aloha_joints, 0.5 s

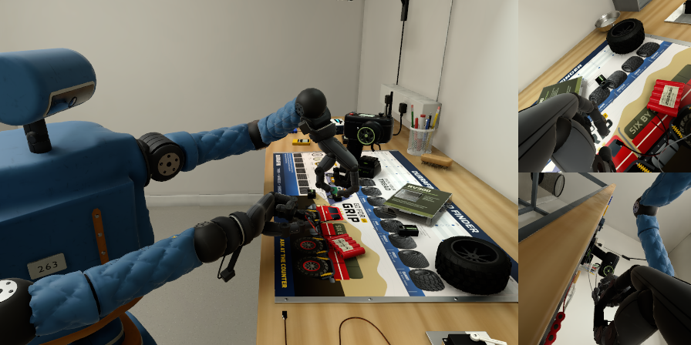R joints 93 -15 -91 74 -27 -6 32, 491 375 965, 67 73 -14, -70 68 21, 10, tips 12 28 123, 25 65 125, 6 45 63, -14 42 57. L joints 4 86 36 111 79 -97 51, 458 514 966, -12 -19 -97, -82 -53 21, 5, tips 18 -31 108, 25 -61 109, 6 -44 75, -13 -40 67. Torso joints 209. Camera 907 -133 1333, -69 63 -37, 68 73 -3
[0.068, 1.503, 0.629, 1.933, 1.378, -1.699, 0.885, 0.05, 0.018, -0.031, 0.108, 0.025, -0.061, 0.109, 0.006, -0.044, 0.075, -0.013, -0.040, 0.067, 1.621, -0.266, -1.582, 1.288, -0.480, -0.106, 0.563, 0.11, 0.012, 0.028, 0.123, 0.025, 0.065, 0.125, 0.006, 0.045, 0.063, -0.014, 0.042, 0.057, 0.209]

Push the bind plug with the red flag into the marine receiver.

[0.051, 1.231, 0.761, 2.041, 1.161, -1.669, 0.470, 0.06, 0.017, -0.031, 0.108, 0.026, -0.062, 0.109, 0.006, -0.044, 0.075, -0.013, -0.040, 0.066, 1.581, -0.292, -1.572, 1.257, -0.487, -0.100, 0.559, 0.00, 0.019, 0.053, 0.115, 0.023, 0.040, 0.115, 0.006, 0.045, 0.063, -0.013, 0.042, 0.057, 0.209]
